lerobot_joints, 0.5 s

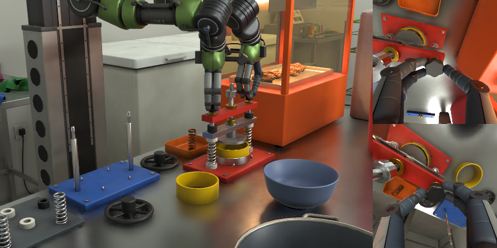R joints -15 27 63 38 -104 73, 571 -26 198, 0 0 -100, 60 -80 0, 29, tips 0 -23 145, 12 22 146, -12 23 146. L joints -17 22 71 -38 -107 -74, 572 144 198, 0 0 -100, -11 99 0, 28, tips 0 23 145, 12 -23 146, -12 -21 146. Torso joints 837. Base. Camera 1282 -932 488, -63 72 -29, 75 66 0
{"right_j1.pos": -14.7, "right_j2.pos": 26.8, "right_j3.pos": 63.4, "right_j4.pos": 37.8, "right_j5.pos": -103.8, "right_j6.pos": 72.5, "right_grip.pos": 23, "right_thumb_x.pos": 0.0, "right_thumb_y.pos": -23.5, "right_thumb_z.pos": 145.2, "right_index_x.pos": 11.5, "right_index_y.pos": 21.6, "right_index_z.pos": 146.3, "right_middle_x.pos": -11.5, "right_middle_y.pos": 23.4, "right_middle_z.pos": 146.2, "left_j1.pos": -16.7, "left_j2.pos": 21.5, "left_j3.pos": 71.3, "left_j4.pos": -38.4, "left_j5.pos": -106.8, "left_j6.pos": -73.5, "left_grip.pos": 22, "left_thumb_x.pos": 0.0, "left_thumb_y.pos": 23.1, "left_thumb_z.pos": 144.7, "left_index_x.pos": 11.5, "left_index_y.pos": -22.7, "left_index_z.pos": 146.3, "left_middle_x.pos": -11.5, "left_middle_y.pos": -21.1, "left_middle_z.pos": 145.8, "t1.pos": 836.6, "forward.pos": 0.0, "left.pos": 0.0, "turn_left.pos": 0.0}

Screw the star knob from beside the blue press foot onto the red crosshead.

{"right_j1.pos": -17.0, "right_j2.pos": 13.1, "right_j3.pos": 83.4, "right_j4.pos": 25.8, "right_j5.pos": -65.5, "right_j6.pos": 137.3, "right_grip.pos": 10, "right_thumb_x.pos": 0.0, "right_thumb_y.pos": -8.7, "right_thumb_z.pos": 140.1, "right_index_x.pos": 11.5, "right_index_y.pos": 11.2, "right_index_z.pos": 143.2, "right_middle_x.pos": -11.5, "right_middle_y.pos": 13.3, "right_middle_z.pos": 143.2, "left_j1.pos": -14.4, "left_j2.pos": 8.7, "left_j3.pos": 89.1, "left_j4.pos": -26.5, "left_j5.pos": -67.3, "left_j6.pos": -136.7, "left_grip.pos": 10, "left_thumb_x.pos": 0.0, "left_thumb_y.pos": 9.1, "left_thumb_z.pos": 140.2, "left_index_x.pos": 11.5, "left_index_y.pos": -9.8, "left_index_z.pos": 142.6, "left_middle_x.pos": -11.5, "left_middle_y.pos": -11.3, "left_middle_z.pos": 143.2, "t1.pos": 836.8, "forward.pos": 0.1, "left.pos": -0.1, "turn_left.pos": 0.0}
